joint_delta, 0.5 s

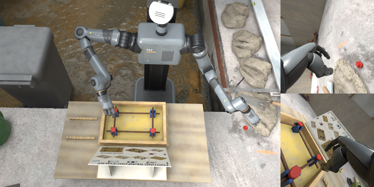R joints -42 81 18 141 42 -26 22, 467 -304 355, 37 1 -93, 80 50 32, 28, tips 17 15 123, 26 77 125, 6 44 75, -13 40 66. L joints -7 23 22 91 -19 -54 9, 415 676 192, -20 58 -79, -88 -46 -12, 19, tips 17 -22 124, 26 -71 125, 6 -43 75, -13 -40 67. Torso joints 583. Base. Camera 948 -73 1609, -45 -3 -89, -4 100 -1

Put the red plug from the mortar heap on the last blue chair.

R499500501500501500500499t500500500i500500500m500500499r500500500 L556488455191112648828501t500500500i500500500m500500500r500500500 B500500500
